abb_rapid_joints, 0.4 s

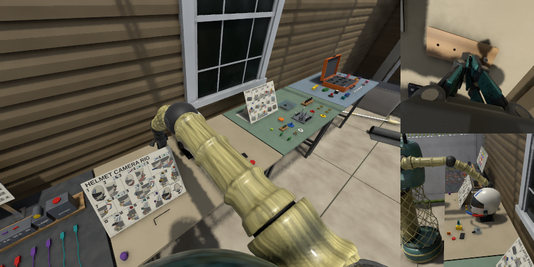R joints 95 -17 1 45 0 -49 82, 947 37 870, 1 0 -100, 91 41 1, 6. Torso joints 826. Base. Head -15 40. Camera 133 -22 1684, 74 -20 -64, -26 -97 0
MoveAbsJ [95.2,-16.5,1.2,45.1,0.2,-49.3,82.3], vmax, fine, tool0;
g_MoveTo 6.2;
Set_torso [826.4];
Set_base [0.0,0.0,0.0];
Set_head [-14.8,40.1];

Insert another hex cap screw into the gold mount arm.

MoveAbsJ [101.7,-16.2,2.6,52.8,1.0,-47.8,80.8], vmax, fine, tool0;
g_MoveTo 0.0;
